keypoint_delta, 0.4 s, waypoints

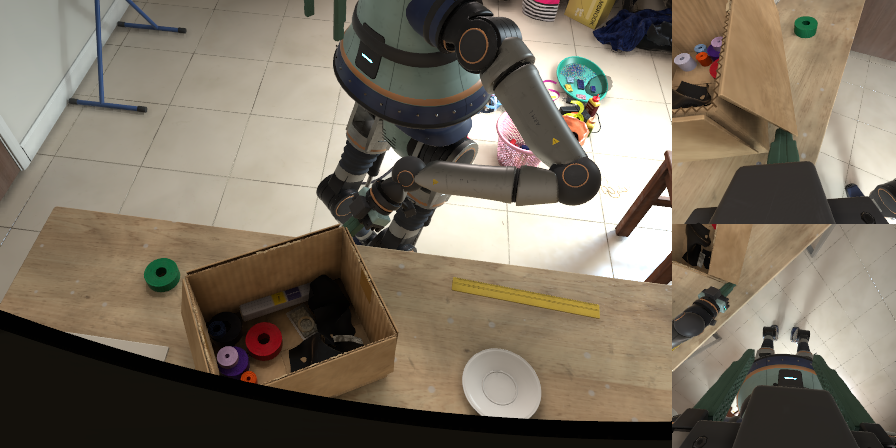R -14 609 895, 0 100 0, -60 0 80, 80. L 9 970 648, -62 76 -19, -33 -4 94, 0. Camera 1860, 1 81 58, 100 -1 0

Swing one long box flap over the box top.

R500500500 L487452519491495540489501531
